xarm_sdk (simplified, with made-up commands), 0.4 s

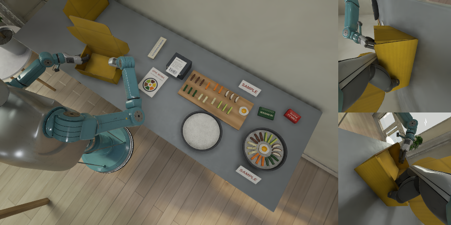R 502 -137 64, 34 9 -94, 1 99 10, 4, tips 14 34 124, 19 53 125, 4 54 125. L 509 110 46, 78 -2 -63, 1 100 -3, 4, tips 10 -38 121, 21 -56 123, 4 -57 124. Base. Camera 63 -655 1066, 24 12 -96, 31 -95 -5
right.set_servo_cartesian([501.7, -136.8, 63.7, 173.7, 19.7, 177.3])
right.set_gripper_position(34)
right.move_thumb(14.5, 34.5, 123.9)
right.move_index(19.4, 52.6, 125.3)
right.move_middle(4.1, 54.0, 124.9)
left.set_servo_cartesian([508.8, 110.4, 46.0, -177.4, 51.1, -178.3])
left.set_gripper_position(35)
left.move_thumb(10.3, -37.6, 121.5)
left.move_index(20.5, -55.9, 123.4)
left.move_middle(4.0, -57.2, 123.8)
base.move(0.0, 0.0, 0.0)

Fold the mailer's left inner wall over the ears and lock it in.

right.set_servo_cartesian([502.9, -136.6, 63.5, 173.6, 19.7, 177.2])
right.set_gripper_position(0)
right.move_thumb(19.6, 63.5, 111.1)
right.move_index(19.6, 34.4, 116.5)
right.move_middle(4.5, 46.9, 121.2)
left.set_servo_cartesian([509.3, 111.2, 34.6, -179.5, 50.0, -180.0])
left.set_gripper_position(0)
left.move_thumb(16.5, -46.8, 118.9)
left.move_index(20.6, -49.9, 121.5)
left.move_middle(4.6, -54.9, 122.7)
base.move(0.1, 0.0, 0.0)
